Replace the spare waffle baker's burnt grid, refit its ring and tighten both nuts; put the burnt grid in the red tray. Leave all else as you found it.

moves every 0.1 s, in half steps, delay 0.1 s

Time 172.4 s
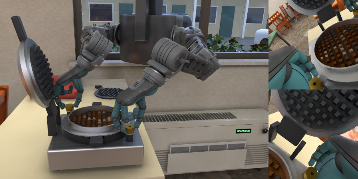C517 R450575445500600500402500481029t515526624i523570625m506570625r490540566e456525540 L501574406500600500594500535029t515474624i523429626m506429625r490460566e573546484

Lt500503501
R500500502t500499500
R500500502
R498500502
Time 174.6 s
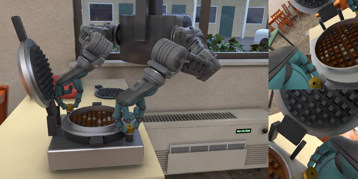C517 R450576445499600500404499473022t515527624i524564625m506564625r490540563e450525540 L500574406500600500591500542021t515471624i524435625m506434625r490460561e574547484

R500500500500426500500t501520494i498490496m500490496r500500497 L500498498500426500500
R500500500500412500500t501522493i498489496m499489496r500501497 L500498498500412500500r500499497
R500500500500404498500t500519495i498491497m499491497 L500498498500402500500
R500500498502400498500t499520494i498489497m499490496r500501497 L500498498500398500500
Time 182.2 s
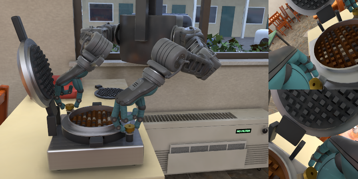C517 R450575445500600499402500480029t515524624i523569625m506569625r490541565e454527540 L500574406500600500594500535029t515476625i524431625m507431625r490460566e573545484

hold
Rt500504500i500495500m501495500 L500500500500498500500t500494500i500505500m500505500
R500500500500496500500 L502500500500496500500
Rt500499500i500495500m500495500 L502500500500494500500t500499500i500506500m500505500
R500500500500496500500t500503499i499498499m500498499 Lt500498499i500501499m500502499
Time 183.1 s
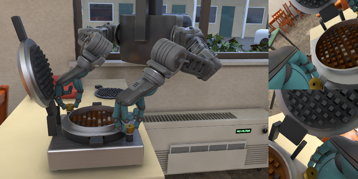C517 R450576445499600500404499472022t515528624i524564625m506565625r490541564e447528541 L500574406500600500590500543022t515472624i524436625m506434625r490460564e575547485

R498500500500424500500r500500497e395496534 L500500498498424500500t503477493m500512496r500500497
R498500500500412498500t501521493 L502500498498412498500t503477492
R500500500500402498500t500522493i499490497m500490496r500501497 L500500498500402500500t502477492r500500497
R500500500500398500500e422512543 L500502498500398500500
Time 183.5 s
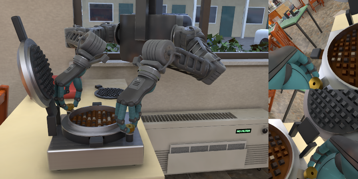C517 R450576445500600500428500430021t517528624i524564625m506564625r490541561e431527547 L500574406500600500560500580021t515471624i524435625m506434626r490460561e578550486

R500500500500400500500 L502502498500400500500r500499497
R500502500500406500500t499521493r500501497e462514525 L502502498500406500500
R500502500498410500500 L502502498500410500500
R500502500500414500500 L502502498500412500500r500499498
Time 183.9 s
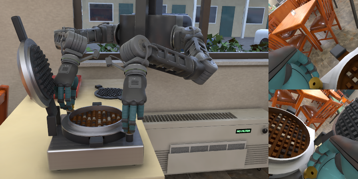C517 R450576445499600501500501400021t516528624i524564625m506564625r490542557e418531555 L500574406500600500484500599021t515472624i524436625m507435625r490459558e564548486

R500502498500416498500 L502502500500414500500
R500502498500436498500 L502502500500438498500
R500502500498470498500 L502502500500472498500r500499499
R502502500498492500500
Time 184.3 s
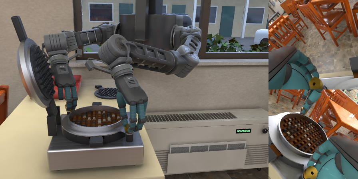C517 R450576445500600500549500413021t516528624i525564625m506564625r490542556e421535553 L500574406500600500437500578021t514472624i524436625m507435625r490458556e550542488

L504502501500500500500
hold
L502500500500500500500
hold
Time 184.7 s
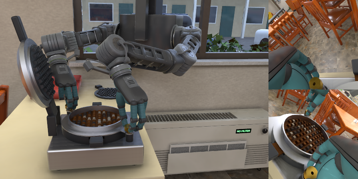C517 R450576445500600499550500413021t516528624i525564625m506564625r490542556e420535553 L500574406500600499436500577021t515472624i524436625m507435625r490457556e550542488

hold
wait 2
R500502498502502500500t499512497i499494499m500494498 L502502500500504500500t502487497i499506499m500506498
R500502498502510500500t500501500i500499500m500499500 L504502501502512500500t500499500i500501500m500501500
R500502500500536500500t500498500i500502500m500502500 L504502499502538500500t500502500i500498500m500498500
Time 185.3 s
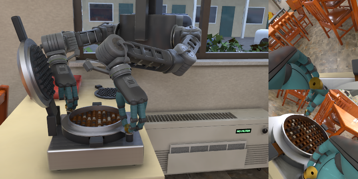C517 R450576445500600500549500413021t516528624i525564625m506564625r490542556e421535553 L500574406500600499436501577022t515472624i524436625m507435626r490457556e550542488

R500502500500564500500t500498500i500504500m500503500e480504516 L502502498500566500500t499504500i500496500m500496500
R502502502500582500500m500503500e493510505 L502502500500584500500m500496500
R504500501500588500500 L502500500500592500500i500497500
R502498498498594500500 L500496500502596502500r500501503
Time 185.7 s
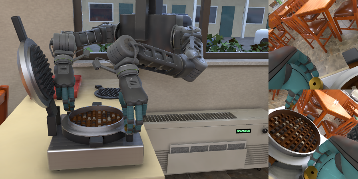C517 R450576445500600501511501401027t516525624i525567625m507568625r490542556e418535554 L501575406501600500471500596029t515476625i524432626m507431626r490457556e562548486

R498498498498598500500 L498496502502600502500r500501505
R500498498500602500500m500501500r500499504 L498496502500604502500t500499500r500501505
R500498498500602500500i499501500r500499505e580480457 L498498502500604502500i499500500r500501506
R502498500500594500500r500499505 L498496500500598502500r500501505
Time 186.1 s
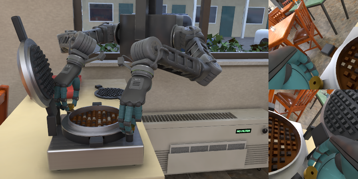C517 R450576445500600500437500423029t516524624i525568625m507569625r490542558e431532547 L501575406501600501549499587031t515476625i524431625m507430626r490459561e577551486

R500498500500580500500r500499504e591472461 L498494500497582504500r500501504
R500500500500570500500t499500500 L498496502499570504500
R500498500500562500500r500499503 L500500502500562502500r500500501
R502500502502538500500 L498498500500540500500r500500501
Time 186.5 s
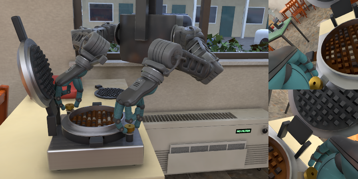C517 R450575445500600500407500464030t516524624i524569625m507569625r490541563e445528542 L500574406500600500586500551030t515476625i523431626m507430626r490460565e575549485

L500498500500516500500
R498500502500502502500r500500501 L498500502
hold
R500502498500500500500r500500501
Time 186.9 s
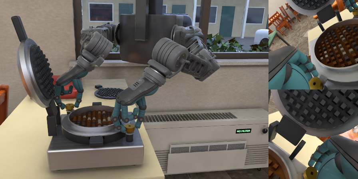C517 R450575445500600500402500481030t515524624i524569625m507569625r490540565e455528540 L500574406500600500594500535030t515476625i523431626m507430626r490460566e572546485

hold
R500500500
hold
hold
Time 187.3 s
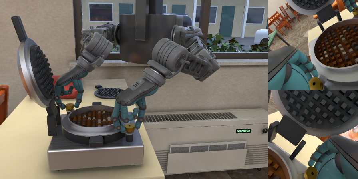C517 R450576445500600500402500481030t515524624i524569625m507569625r490540566e455528540 L500574406500600500594500535030t515476625i523431626m507430626r490460566e571546485

R500500500500498500500t500504500i500496500m500495500 L500500500500498500500t500494500i500505500m500506500
R500500500500496500500 L500500500500496500500
R500500500500494500500t500504500i500495500m500495500 L500500500500494500500t500494500i500506500m500506500
Rt500499500i500495500m499500500 L500500500500494500500t501495498i500503499m499503498
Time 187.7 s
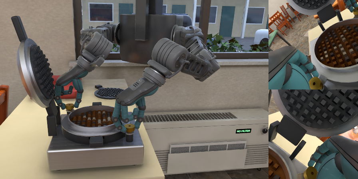C517 R450575445500600500402500479026t515526624i524566625m507566626r490540566e454528540 L500574406500600500593500536025t515473625i524433626m507433626r490460566e572547485

R500500500500496500500t500506499i500498500m500497499 L502500500500496500500t502485496i499506498m499506497r500500498
R502502500500490500500t501515496i499495498m500494497r500501498 L502500500500492500500t503477492i498510496m499510495r500500497
R500502500500466500500t502522494i498492497m500490496r500500497 L500500498500466500500t503476492i498511496m500511495
R500500500500442500500t501516496i499493498m499492497e405502524 L500500498500440500500i498512496m500512495r500500497e532514502
